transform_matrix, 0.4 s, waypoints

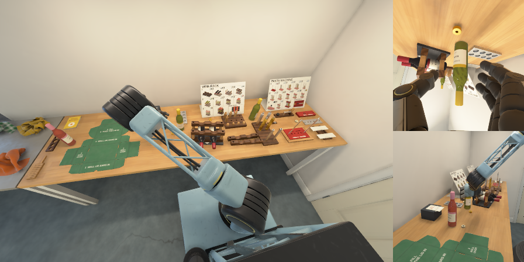R 751 247 157, 19 -77 -61, 97 25 0, 92, tips 0 -58 176, 30 57 178, 0 57 178, -30 56 178. Base. Camera 14 186 921, 61 -14 -78, -23 -97 0
matrix: -0.154 0.969 0.193 0.751 0.590 0.247 -0.768 0.247 -0.792 -0.004 -0.610 0.157; gripper: 0.092; thumb: 0.000 -0.058 0.176; index: 0.030 0.057 0.178; middle: 0.000 0.057 0.178; ring: -0.030 0.056 0.178
base: 0.000 0.000 0.000

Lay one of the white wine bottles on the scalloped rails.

matrix: -0.157 0.966 0.205 0.761 0.592 0.258 -0.764 0.232 -0.791 0.001 -0.612 0.143; thumb: 0.000 -0.059 0.176
